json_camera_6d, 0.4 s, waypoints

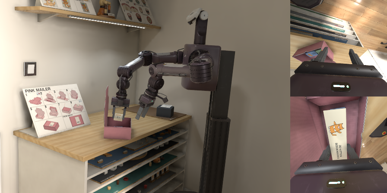R -167 129 1811, -15 98 13, 99 14 6, 51. L -25 108 1594, -40 88 24, -37 8 -92, 70. Base. Camera 569, 7 -98 -18
{"right": {"position": [-0.167, 0.129, 1.811], "rotation": [-0.040, -0.136, 0.990, 0.988, 0.144, 0.060], "gripper": 0.051}, "left": {"position": [-0.025, 0.108, 1.594], "rotation": [0.837, 0.459, -0.298, -0.372, 0.077, -0.925], "gripper": 0.070}, "base": [0.000, 0.000, 0.000]}

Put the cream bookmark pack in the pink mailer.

{"right": {"position": [-0.170, 0.184, 1.817], "rotation": [-0.053, -0.181, 0.982, 0.996, 0.055, 0.064], "gripper": 0.048}, "left": {"position": [-0.025, 0.108, 1.595], "rotation": [0.836, 0.460, -0.299, -0.373, 0.076, -0.925], "gripper": 0.070}, "base": [0.000, 0.000, 0.000]}
